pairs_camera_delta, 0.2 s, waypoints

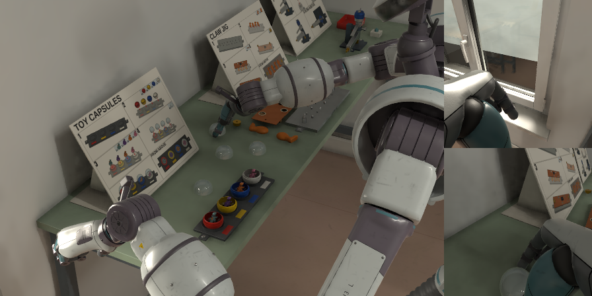R -11 -72 2194, -48 69 54, 19 -52 83, 32, tips 21 22 153, 21 95 155, 8 54 93. L -316 242 1470, -10 48 87, 97 -13 19, 40, tips 22 -17 153, 22 -99 155, 8 -54 92. Camera 1113, -1 -85 -53

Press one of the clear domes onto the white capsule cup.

R: grip=-16 thumb thumb_x=+0 thumb_y=+3 thumb_z=+0 index index_x=+1 index_y=-6 index_z=+0 middle middle_x=+0 middle_y=+0 middle_z=+0 | L: position x=+0 y=+0 z=+0 grip=-1 thumb thumb_x=+0 thumb_y=+0 thumb_z=+0 index index_x=+0 index_y=+0 index_z=+0 middle middle_x=+0 middle_y=+0 middle_z=-1
